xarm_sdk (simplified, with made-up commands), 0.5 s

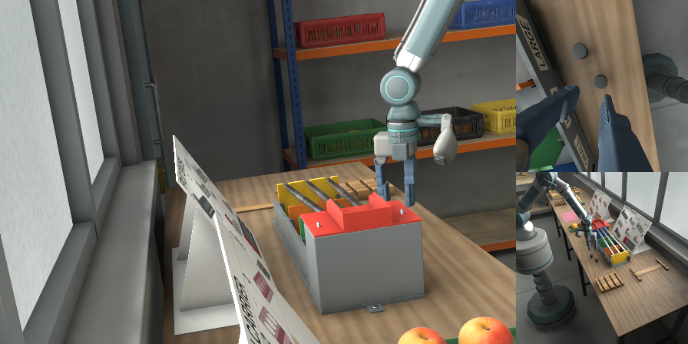R 79 -527 921, 0 -1 -100, -6 100 -1, 37. Base. Camera 1349 -153 1343, -84 -48 -24, -47 87 -11
arm.set_servo_cartesian([79.5, -526.7, 920.7, -179.6, 0.0, -176.4])
arm.set_gripper_position(349)
base.move(0.0, 0.0, 0.0)

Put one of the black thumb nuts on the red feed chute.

arm.set_servo_cartesian([47.0, -522.5, 896.9, -179.4, -0.2, -164.8])
